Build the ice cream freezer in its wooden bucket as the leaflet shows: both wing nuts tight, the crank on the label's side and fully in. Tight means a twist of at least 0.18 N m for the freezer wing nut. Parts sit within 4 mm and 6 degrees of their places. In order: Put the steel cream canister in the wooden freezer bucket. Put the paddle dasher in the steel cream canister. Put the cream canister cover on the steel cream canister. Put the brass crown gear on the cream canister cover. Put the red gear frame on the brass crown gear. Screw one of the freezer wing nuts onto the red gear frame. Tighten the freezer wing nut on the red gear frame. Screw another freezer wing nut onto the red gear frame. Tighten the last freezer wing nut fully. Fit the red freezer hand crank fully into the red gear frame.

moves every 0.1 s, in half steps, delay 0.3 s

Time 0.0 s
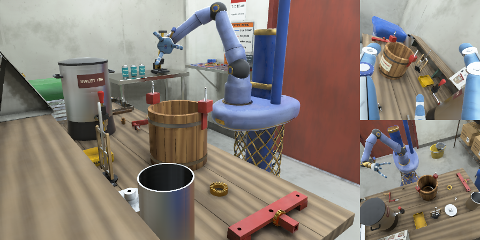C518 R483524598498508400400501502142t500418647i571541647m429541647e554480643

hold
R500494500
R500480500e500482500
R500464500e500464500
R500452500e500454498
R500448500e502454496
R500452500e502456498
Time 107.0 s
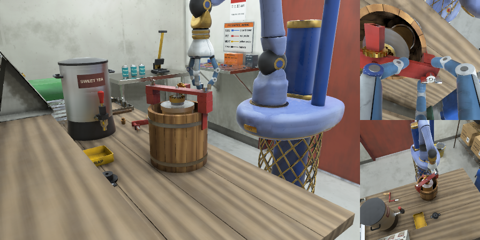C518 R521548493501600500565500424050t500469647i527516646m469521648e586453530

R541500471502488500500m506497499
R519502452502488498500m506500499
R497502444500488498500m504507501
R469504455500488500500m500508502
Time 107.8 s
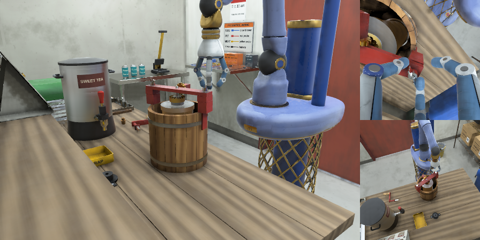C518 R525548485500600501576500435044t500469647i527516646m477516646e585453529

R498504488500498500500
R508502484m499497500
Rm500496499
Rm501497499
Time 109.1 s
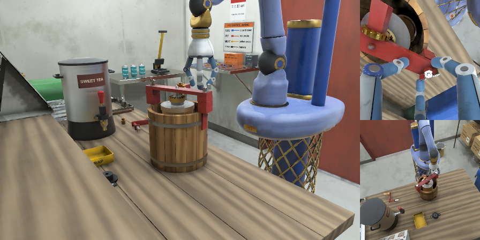C518 R519547489499600499579500439048t500469647i527516646m471517647e583453529

R525500527
R534500515m504498499
R538500503m505499499
R536500489m505500499
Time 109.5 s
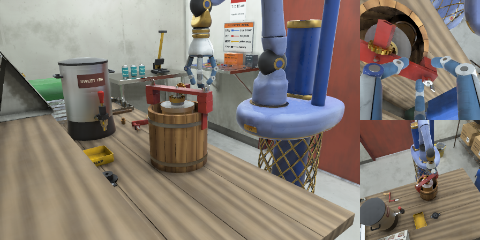C518 R521547495499600499579500439048t500469647i527516646m470515647e588452531

R531500479m505502499
R521502468
R507502462m501505501
R493502462m499506502
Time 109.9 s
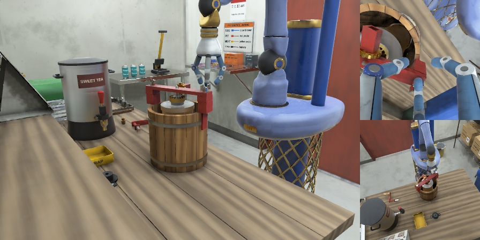C518 R529547493499600499579500439043t500469647i527516646m476511645e593452532

R481502468m497506502
R471500477m495505502
R462500489m494502501
R462500503m495501501
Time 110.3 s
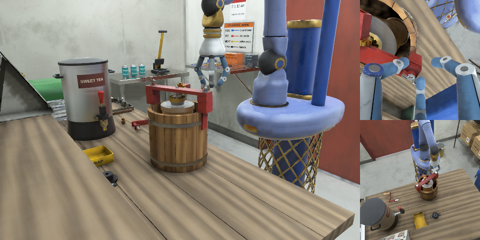C518 R528547486500600500579500439043t500469647i527516646m479516646e589452530

R466500515m495500501
R475500527
R485500536m497497500
R497500538m499496499
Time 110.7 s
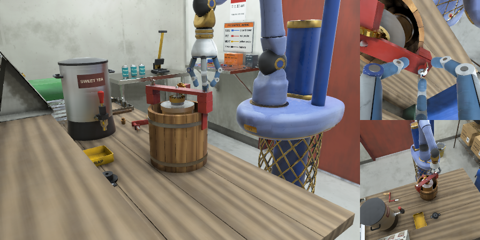C518 R521547486500600500579500439048t500469647i527516646m474521647e583453529

R511500534m501494499
R523500529m503493499
R534500521m504494499
R536500507m506495498
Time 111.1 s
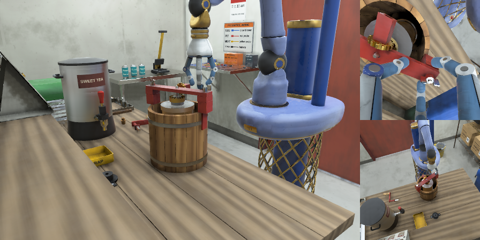C518 R520547494499600499579500439050t500469647i527516646m468518648e585453530

R536500493m507498498
R533500479m506499499
R525500471m506503500
R511502464m503506501
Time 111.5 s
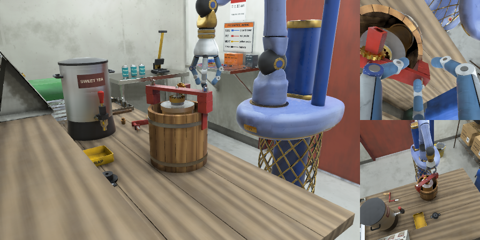C518 R527547494499600499579500439045t500469647i527516646m472509645e592452532

R497502460m499505501
R483504466m497507502
R473502471m495507502
R464502485m494507502
